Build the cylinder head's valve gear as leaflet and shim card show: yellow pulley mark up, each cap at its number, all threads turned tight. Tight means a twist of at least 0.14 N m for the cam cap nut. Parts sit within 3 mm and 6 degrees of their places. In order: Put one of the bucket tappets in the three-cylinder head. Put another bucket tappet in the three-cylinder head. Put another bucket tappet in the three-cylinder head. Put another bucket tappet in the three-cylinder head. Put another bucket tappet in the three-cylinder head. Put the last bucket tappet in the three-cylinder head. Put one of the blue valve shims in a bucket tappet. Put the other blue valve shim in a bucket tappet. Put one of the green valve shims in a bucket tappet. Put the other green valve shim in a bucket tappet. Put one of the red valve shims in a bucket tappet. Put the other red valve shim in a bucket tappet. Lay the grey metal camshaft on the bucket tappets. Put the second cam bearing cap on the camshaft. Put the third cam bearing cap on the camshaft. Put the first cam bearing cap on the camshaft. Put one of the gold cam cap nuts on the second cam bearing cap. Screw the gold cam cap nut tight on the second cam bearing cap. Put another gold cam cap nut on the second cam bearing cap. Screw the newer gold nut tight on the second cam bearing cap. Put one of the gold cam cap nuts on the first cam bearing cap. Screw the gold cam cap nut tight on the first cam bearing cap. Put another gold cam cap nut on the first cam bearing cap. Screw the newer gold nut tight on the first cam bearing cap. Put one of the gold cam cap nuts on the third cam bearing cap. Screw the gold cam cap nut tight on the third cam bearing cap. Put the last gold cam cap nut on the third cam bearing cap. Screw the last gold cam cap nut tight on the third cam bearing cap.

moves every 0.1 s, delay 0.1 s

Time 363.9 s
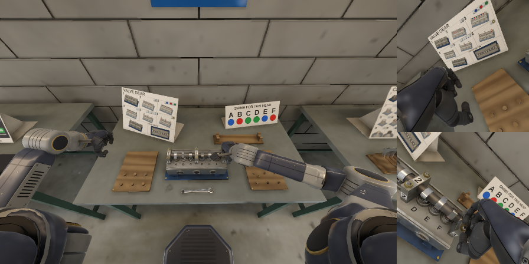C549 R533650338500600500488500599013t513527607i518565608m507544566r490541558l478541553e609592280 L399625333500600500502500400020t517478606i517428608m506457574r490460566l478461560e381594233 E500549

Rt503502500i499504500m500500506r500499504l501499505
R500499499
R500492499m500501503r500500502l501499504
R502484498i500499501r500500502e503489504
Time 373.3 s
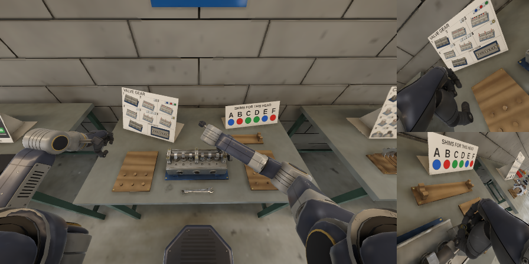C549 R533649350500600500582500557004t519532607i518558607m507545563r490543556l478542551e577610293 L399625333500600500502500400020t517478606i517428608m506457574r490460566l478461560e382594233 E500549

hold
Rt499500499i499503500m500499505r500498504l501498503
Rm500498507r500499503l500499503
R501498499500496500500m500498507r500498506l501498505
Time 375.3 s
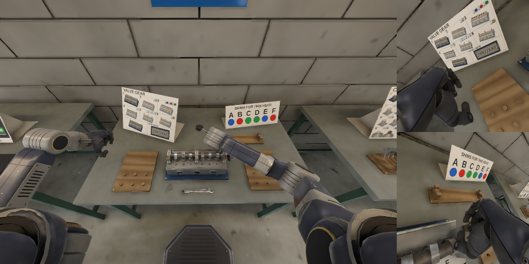C549 R531648349500600500565500576010t518529606i518565608m507543574r490540566l479539560e582609291 L399626333500600500502500400020t517478606i517428608m506457574r490460566l478461560e382594233 E500549

R519499499
R508499512
R492500517
R483500511
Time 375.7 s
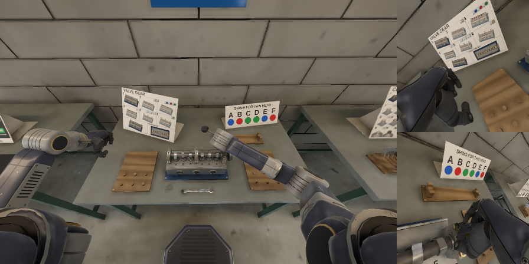C549 R536648350500600500566500576010t517529606i518565608m507543574r490540566l479539560e585609290 L399625333500600500502500400020t517478606i517428608m506457574r490460566l478461560e381594233 E500549

R483500500t506501500
R494501488
R508499481t501500500
R518498487e515501489
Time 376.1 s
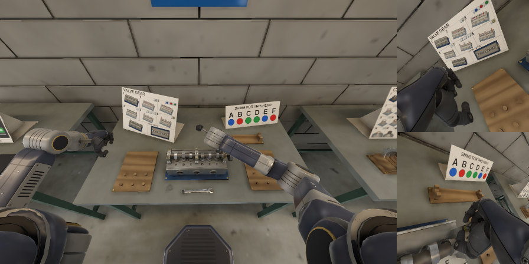C549 R531649349500600500565500576010t518529606i518565608m507543574r490540566l479539560e582609291 L399626333500600500502500400020t517478606i517428608m506457574r490460566l478461560e382594233 E500549

R519500499t499500500
R508500511
R492500517
R483500511
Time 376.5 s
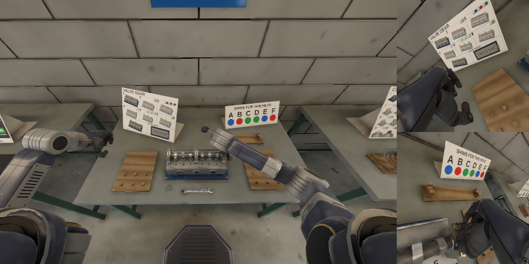C549 R536649349500600500566500576010t517529606i518565608m507543574r490540566l479539560e585609289 L399625333500600500502500400020t517478606i517428608m506457574r490460566l478461560e381594233 E500549

R483500500t505502499
R493500488
R508499481
R518499487e515502488
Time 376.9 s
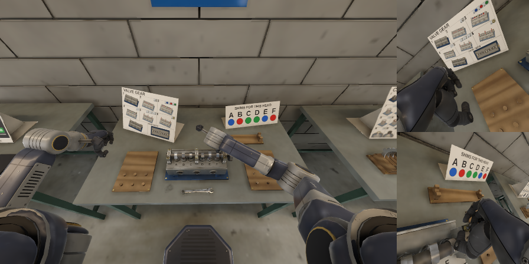C549 R531649349500600500565500576010t518529606i518565608m507543574r490540566l479539560e582609291 L399626333500600500502500400020t517478606i517428608m506457574r490460566l478461560e382594233 E500549

R519500499e513497494
R508499511
R492500517
R483500511
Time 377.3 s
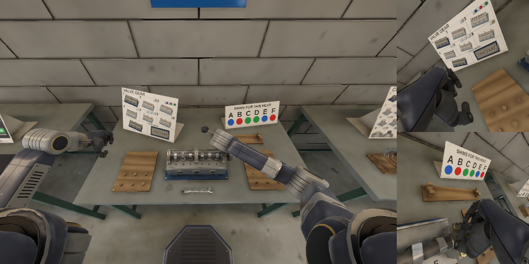C549 R536649349500600500565500576010t517529606i518565608m507543574r490540566l479539560e585609290 L399625333500600500502500400020t517478606i517428608m506457574r490460566l478461560e381594233 E500549

R483500500
R494500488
R508499481
R518499487e515502489
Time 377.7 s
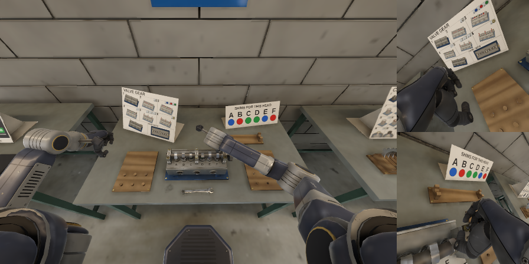C549 R531649349500600500565500576009t518530606i518565608m507543574r490540566l479539560e582609291 L399626333500600500502500400020t517478606i517428608m506457574r490460566l478461560e382594233 E500549

R518500499
R508499512
R492500517
R483500511
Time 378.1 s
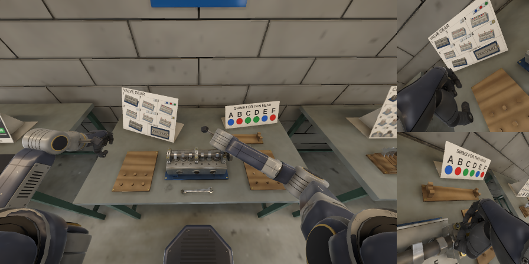C549 R536648349500600500566500576010t517529606i518565608m507543574r490540566l479539560e585609290 L399625333500600500502500400020t517478606i517428608m506457574r490460566l478461560e381594233 E500549

R482500501
R493501488t502501500
R509500481
R519499487e516502488
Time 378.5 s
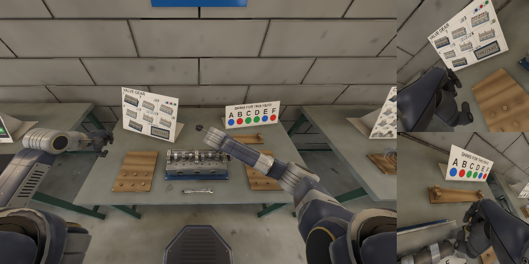C549 R531649349500600500565500576009t518530606i518565608m507543574r490540566l479539560e582609291 L399626333500600500502500400020t517478606i517428608m506457574r490460566l478461560e382594233 E500549

R519499499t499500500e513497494
R508499511e502495504
R492500517e489494513
R483500511e485496514
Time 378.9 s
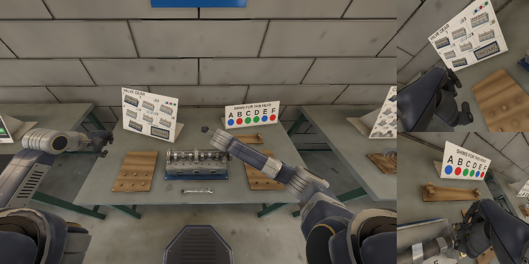C549 R536649350500600500565500576009t517530606i518565608m507543574r490540566l479539560e585609290 L399625333500600500502500400020t517478606i517428608m506457574r490460566l478461560e381594233 E500549

R482500500t506501500
R493500488
R509499481t501500500
R518499487
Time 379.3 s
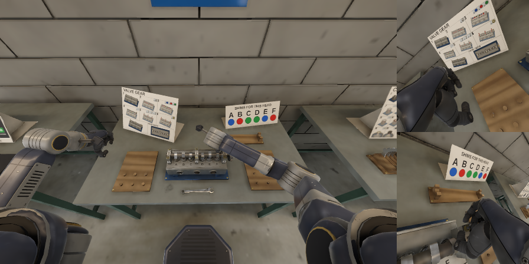C549 R531649349500600500565500576010t518529607i518565608m507543574r490540566l479539560e582609291 L399625333500600500502500400020t517478606i517428608m506457574r490460566l478461560e382594233 E500549

R518500499
R508500511
R492500517
R483500511e487493515
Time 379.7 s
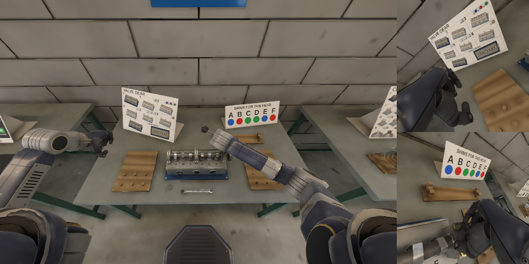C549 R536649349500600500566500576010t518529607i518565608m507543574r490540566l479539560e585609289 L399625333500600500502500400020t517478606i517428608m506457574r490460566l478461560e381594233 E500549

R483499501
R494500488
R509499481
R518499486
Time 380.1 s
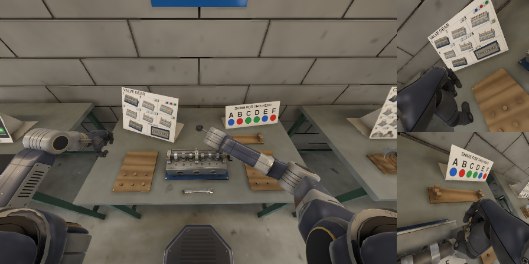C549 R531649349500600500565500576010t518529607i518565608m507543574r490540566l479539560e582609291 L399626333500600500502500400020t517478606i517428608m506457574r490460566l478461560e382594233 E500549

R518500499
R507500512
R492500518
R483500511e487494515
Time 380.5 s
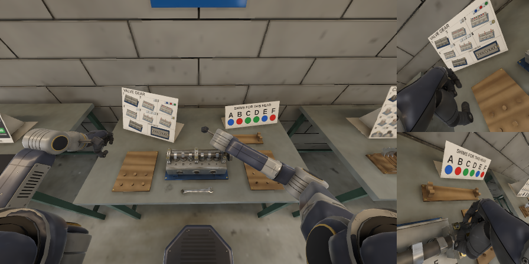C549 R536649350500600500566500576010t518529607i518565608m507543574r490540566l479539560e585609289 L399625333500600500502500400020t517478606i517428608m506457574r490460566l478461560e381594233 E500549

R485499499
R495500486
R509499481
R518499487
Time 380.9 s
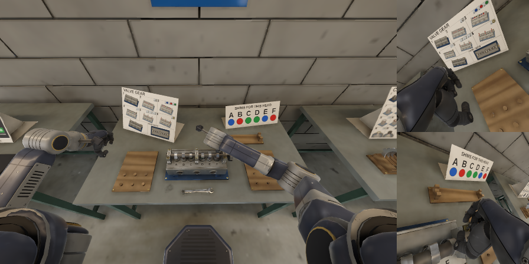C549 R531649349500600500565500576010t518529607i518565608m507543574r490540566l479539560e582609291 L399626333500600500502500400020t517478606i517428608m506457574r490460566l478461560e382594233 E500549

R518500500
R507500512
R492500517
R483500511e487493515
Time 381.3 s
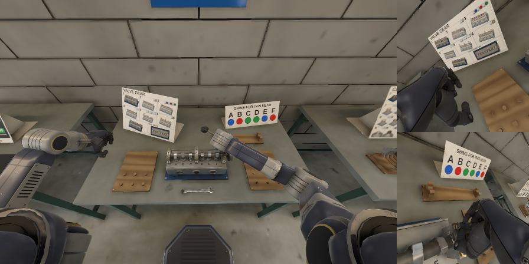C549 R536649350500600500566500576010t518529607i518565608m507543574r490540566l479539560e585609289 L399625333500600500502500400020t517478606i517428608m506457574r490460566l478461560e381594233 E500549

R485499499
R490500491
R496499492
hold
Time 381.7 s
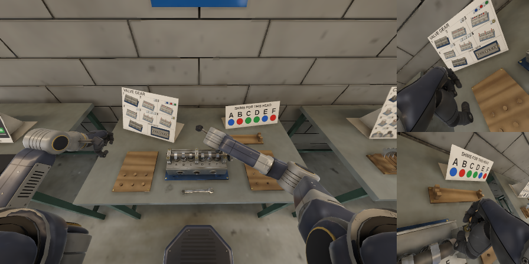C549 R530649350500600500565500576010t518529607i518565608m507543574r490540566l479539560e581608292 L399626333500600500502500400020t517478606i517428608m506457574r490460566l478461560e382594233 E500549

hold
hold
R510500492
R518500486
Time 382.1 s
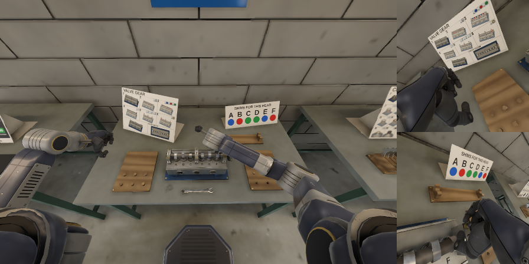C549 R530649350500600500565500576010t518529607i518565608m507543574r490540566l479539560e581609292 L399625333500600500502500400020t517478606i517428608m506457574r490460566l478461560e382594233 E500549

R521500493
R515499506
R500500515
R486500515
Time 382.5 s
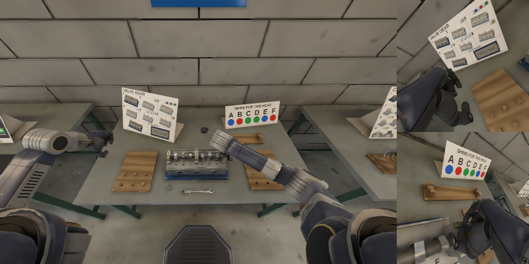C549 R536649348500600500565500576010t518529607i518565608m507543574r490540566l479539560e586610288 L399625333500600500502500400020t517478606i517428608m506457574r490460566l478461560e381594233 E500549

R482499506e488496513
R487500494e494499505
R501500484e504504493
R515499482e513505486
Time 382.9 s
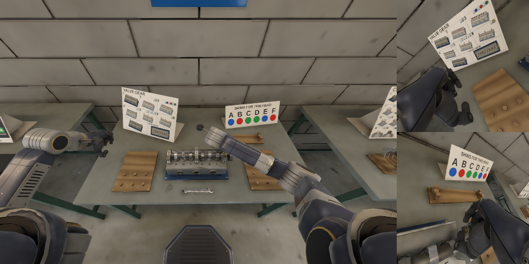C549 R531649350500600500565500576010t518529607i518565608m507543574r490540566l479539560e582608292 L399625333500600500502500400020t517478606i517428608m506457574r490460566l478461560e382594233 E500549

R520499492e514502490
R514500506e507498498
R500500515e495495509
R486500516e486494515
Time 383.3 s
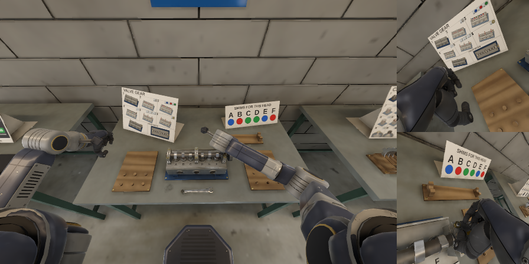C549 R536649349500600500566500576010t518529607i518565608m507543574r490540566l479539560e586609289 L399625333500600500502500400020t517478606i517428608m506457574r490460566l478461560e381594233 E500549

R483499506
R488500492
R502500483
R515499482
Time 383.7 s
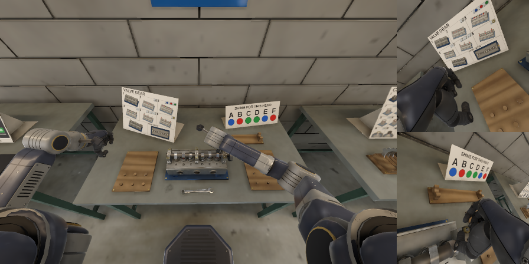C549 R531649350500600500565500576010t518529607i518565608m507543574r490540566l479539560e582608292 L399625333500600500502500400020t517478606i517428608m506457574r490460566l478461560e382594233 E500549

R520499493
R514500506
R500500515
R486500516e488492516
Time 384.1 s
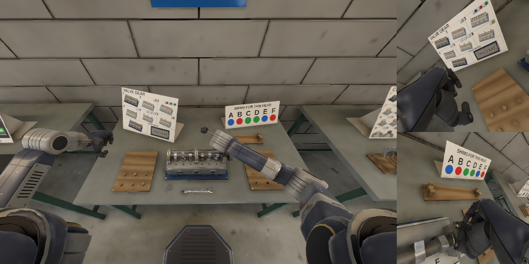C549 R536649349500600500565500576010t518529607i518565608m507543574r490540566l479539560e585610288 L399625333500600500502500400020t517478606i517428608m506457574r490460566l478461560e381594233 E500549

R482499506
R488500493
R502500483
R514499482
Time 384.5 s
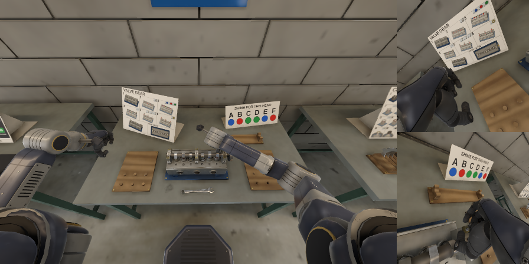C549 R531649350500600500565500576010t518529607i518565608m507543574r490540566l479539560e582608292 L399626333500600500502500400020t517478606i517428608m506457574r490460566l478461560e382594233 E500549

R519499493
R514500507
R500500515
R486500515
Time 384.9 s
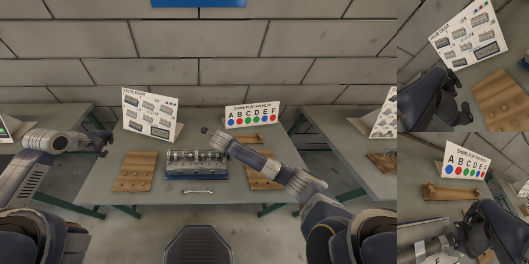C549 R536649349500600500566500576010t518529607i518565608m507543574r490540566l479539560e585610289 L399625333500600500502500400020t517478606i517428608m506457574r490460566l478461560e381594233 E500549

R484499505e489495512
R489499492
R502499483
R514499483
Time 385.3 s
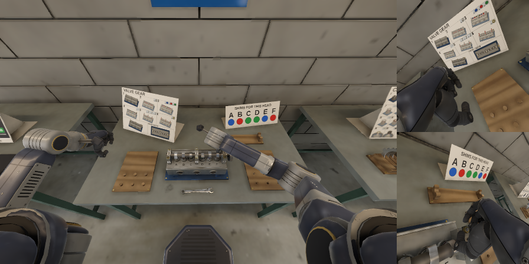C549 R531649350500600500565500576010t518529607i518565608m507543574r490540566l479539560e582608292 L399626333500600500502500400020t517478606i517428608m506457574r490460566l478461560e382594233 E500549

R520500493
R514500506
R500500515
R486500516
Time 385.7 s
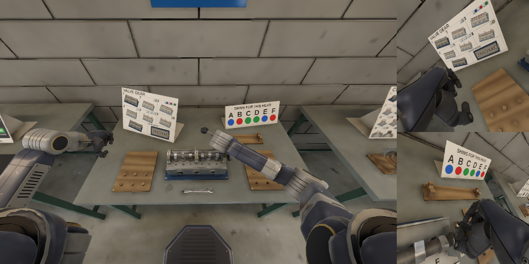C549 R536649349500600500565500576010t518529607i518565608m507543574r490540566l479539560e585610288 L399625333500600500502500400020t517478606i517428608m506457574r490460566l478461560e381594233 E500549

R483499506e488496512
R488500493e494499505
R501500483
R514499482
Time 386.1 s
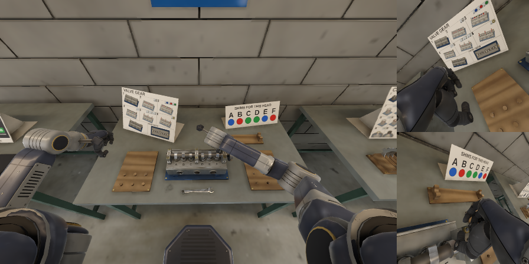C549 R531649350500600500565500576010t518529607i518565608m507543574r490540566l479539560e582608292 L399626333500600500502500400020t517478606i517428608m506457574r490460566l478461560e382594233 E500549

R520499493
R515499506
R500500515
R486500516
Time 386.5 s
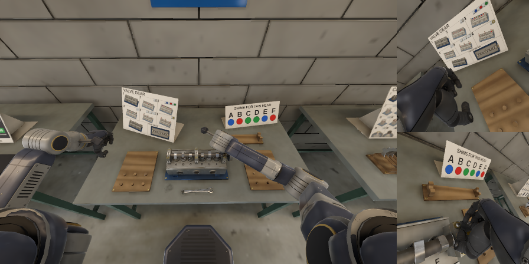C549 R536649348500600500565500576010t518529607i518565608m507543574r490540566l479539560e586610289 L399625333500600500502500400020t517478606i517428608m506457574r490460566l478461560e381594233 E500549

R483499505
R488500492e494500504
R502500483e505502495
R515499483
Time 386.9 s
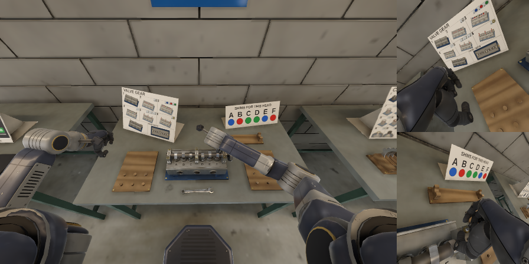C549 R531649350500600500565500576010t518529607i518565608m507543574r490540566l479539560e582609292 L399626333500600500502500400020t517478606i517428608m506457574r490460566l478461560e382594233 E500549

R520500493
R515499506
R500499515
R486500516
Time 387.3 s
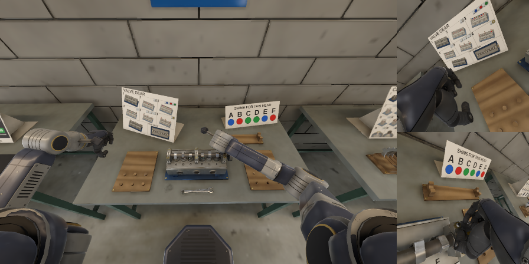C549 R536649349500600500565500576010t518529607i518565608m507543574r490540566l479539560e586609289 L399625333500600500502500400020t517478606i517428608m506457574r490460566l478461560e381594233 E500549

R482499506
R488500493
R502500483e505503494
R515499482
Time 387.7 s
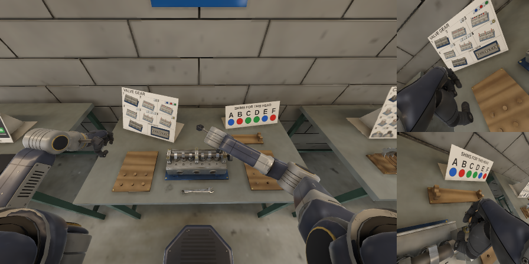C549 R531649350500600500565500576010t518529607i518565608m507543574r490540566l479539560e581609292 L399626333500600500502500400020t517478606i517428608m506457574r490460566l478461560e382594233 E500549

R519499493
R514499507
R500500515
R486500516
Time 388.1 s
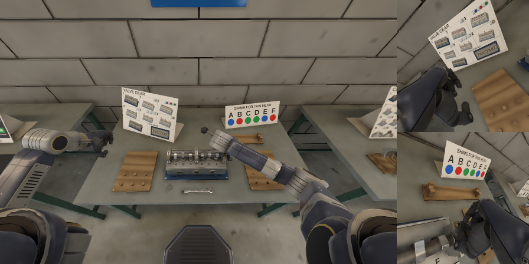C549 R536649349500600500566500576010t518529607i518565608m507543574r490540566l479539560e585609289 L399625333500600500502500400020t517478606i517428608m506457574r490460566l478461560e381594233 E500549

R483499506
R488500493
R501500483e505503494
R514499482
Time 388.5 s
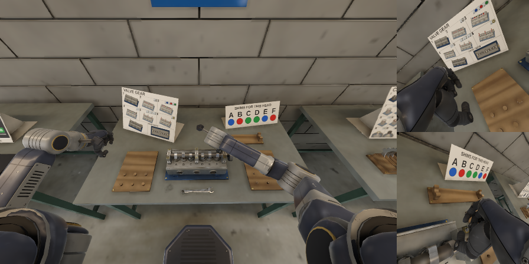C549 R531649350500600500565500576010t518529607i518565608m507543574r490540566l479539560e581609292 L399625333500600500502500400020t517478606i517428608m506457574r490460566l478461560e382594233 E500549

R520499493
R515499507
R500500515
R487500515
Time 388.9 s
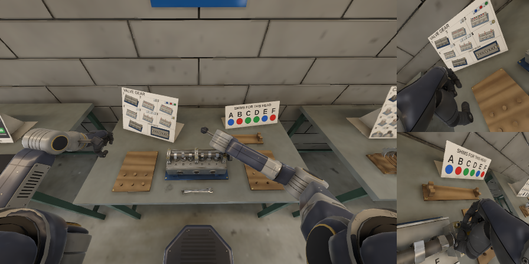C549 R536649349500600500566500576010t518529607i518565608m507543574r490540566l479539560e586609289 L399625333500600500502500400020t517478606i517428608m506457574r490460566l478461560e381594233 E500549

R490499505
R499499494
R502500490
hold
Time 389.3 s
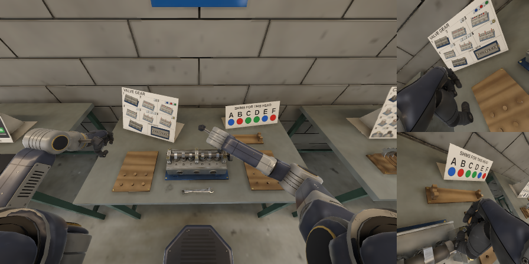C549 R534649350500600500565500576010t518529607i518565608m507543574r490540566l479539560e584609290 L399625333500600500502500400020t517478606i517428608m506457574r490460566l478461560e382594233 E500549

R502499498
hold
hold
hold
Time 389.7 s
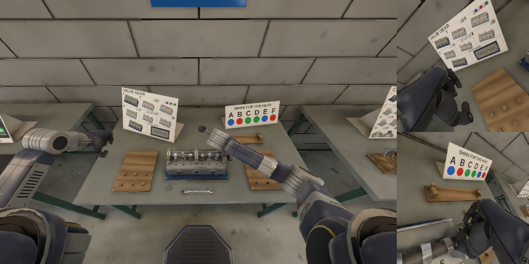C549 R533649349500600500565500576010t518529607i518565608m507543574r490540566l479539560e583609290 L399625333500600500502500400020t517478606i517428608m506457574r490460566l478461560e381594233 E500549

R501499499500497500500
R501499499500493500500e508496499
R501498499500488500500
R501497499500485500500
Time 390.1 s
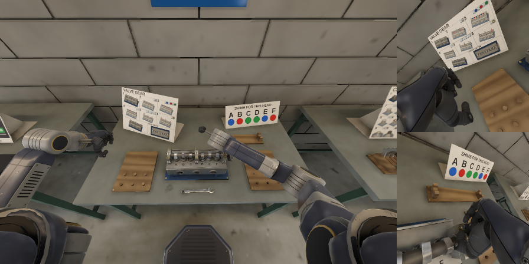C549 R534649349500600500562500579010t518529607i518565608m507543574r490540566l479539560e585609290 L399625333500600500502500400020t517478606i517428608m506457574r490460566l478461560e382594233 E500549

R501498499500483501500
R501498500500482501500
R501499499500482500500e517493492
R501499499501482500500
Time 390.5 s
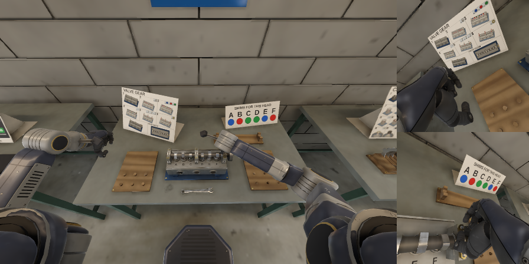C549 R533648350500600500540500592010t518529607i518565608m507543574r490540566l479539560e591607286 L399625333500600500502500400020t517478606i517428608m506457574r490460566l478461560e382594233 E500549

R501499500501481500500
R500500499500481500500
R501500499500482500500
R501499500500483501500e514490495
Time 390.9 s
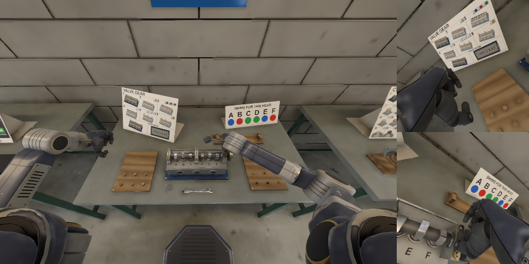C549 R533648350501600500512500599010t518529607i518565608m507543574r490540566l479539560e598604283 L399625333500600500502500400020t517478606i517428608m506457574r490460566l478461560e382594233 E500549

R501499500500485501500
R501500499500488500500
R500502499500493500500
R500504499500497500500
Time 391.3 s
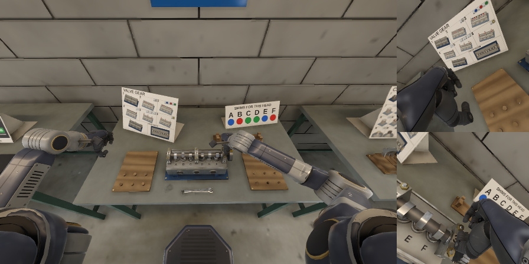C549 R533648350500600500490500599010t518529607i518565608m507543574r490540566l479539560e603601281 L399625333500600500502500400020t517478606i517428608m506457574r490460566l478461560e381594233 E500549

hold
hold
hold
Rt500505500i501495500
hold
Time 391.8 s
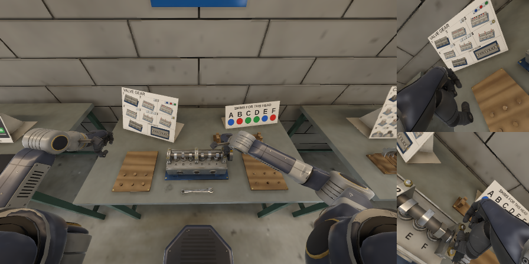C549 R533649350501600500487500599010t518529607i518565608m507543574r490540566l479539560e603601280 L399625333500600500502500400020t517478606i517428608m506457574r490460566l478461560e381594233 E500549

Ri501495500
R501500499t500502500i500495500
Rt500497499i500495500
Rt500498499i500499499
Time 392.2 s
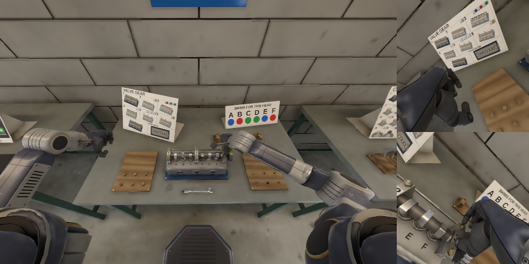C549 R533649350500600500487500599003t518533607i519559608m507543574r490540566l479539560e603601280 L399625333500600500502500400020t517478606i517428608m506457574r490460566l478461560e381594233 E500549

Rt501507496i502493495m500500499r500500498l500500499
Rt502517492i503486490m500500497r500500497l500500497
Rt502521488i504481487r500500497
Rm500500497r500500497l501500497
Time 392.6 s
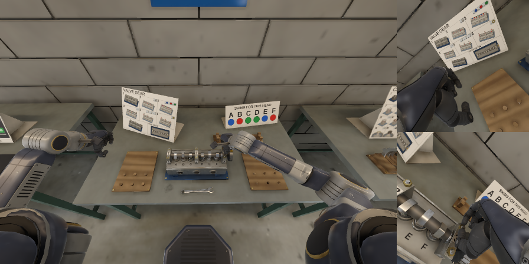C549 R533649350501600500487500599002t518533606i519557607m507543573r490540564l479540558e603601280 L399625333500600500502500400020t517478606i517428608m506457574r490460566l478461560e381594233 E500549

R501500499500503500500t502522487i504479486m500500497r500500497
R502500499500510501500i505479485m500500497r500500497l501501498
R502501499500515500500m500500497r500500497l500500498
R502501499500517500500e488507506
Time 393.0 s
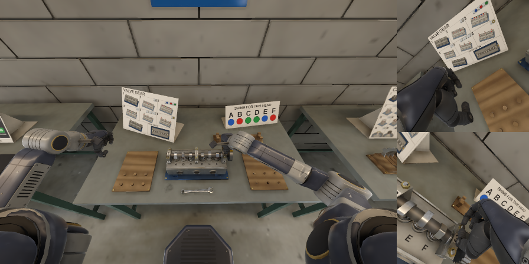C549 R533649350500600500494500600001t517534607i519557608m507544569r490540561l479540555e602602280 L399625333500600500502500400020t517478606i517428608m506457574r490460566l478461560e382594233 E500549

R502501498500517500500t504522485m500500497r500501497l500500498
R502501498500517500500
R502501498500517500500m500500497l500501498
R502501498500517500500
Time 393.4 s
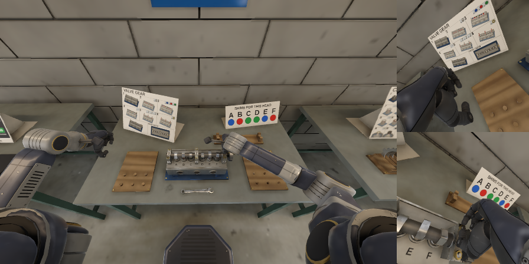C549 R533649350500600500519500598001t515534606i518558608m507544565r490541558l479540553e597606283 L399626333500600500502500400020t517478606i517428608m506457574r490460566l478461560e382594233 E500549

R502501498500513500500t506521486m500501498r499501499l500501499
hold
hold
Rt505517490i504483489r500501499
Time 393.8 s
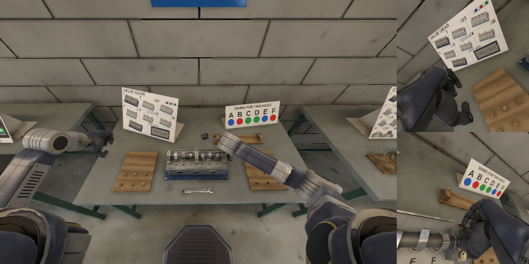C549 R534649350500600501535500594002t515534606i518558608m507544563r490542556l478541551e593608285 L399626333500600500502500400020t517478606i517428608m506457574r490460566l478461560e382594233 E500549

Rt501506497i501494497r501500500
Rt500499500i500501500r500499500
Rt500498500i500502500
Rt500496501i500504500
R501501499t500495501i500505500
